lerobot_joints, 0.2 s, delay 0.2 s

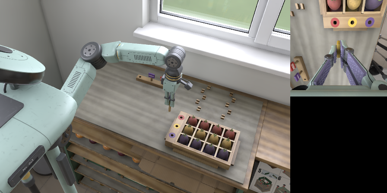R joints -7 115 80 89 65 100 4, 604 -346 142, 0 1 -100, -100 1 0, 7. Torso joints 561. Base. Camera -210 -618 1014, 64 31 -70, 44 -90 0
{"j1.pos": -6.5, "j2.pos": 114.6, "j3.pos": 80.1, "j4.pos": 89.3, "j5.pos": 65.4, "j6.pos": 99.7, "j7.pos": 3.5, "grip.pos": 6, "t1.pos": 561.3, "forward.pos": 0.0, "left.pos": 0.0, "turn_left.pos": 0.0}

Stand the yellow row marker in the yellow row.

{"j1.pos": 1.8, "j2.pos": 114.9, "j3.pos": 82.4, "j4.pos": 88.3, "j5.pos": 65.3, "j6.pos": 97.7, "j7.pos": -3.0, "grip.pos": 0, "t1.pos": 561.3, "forward.pos": 0.0, "left.pos": 0.0, "turn_left.pos": 0.0}
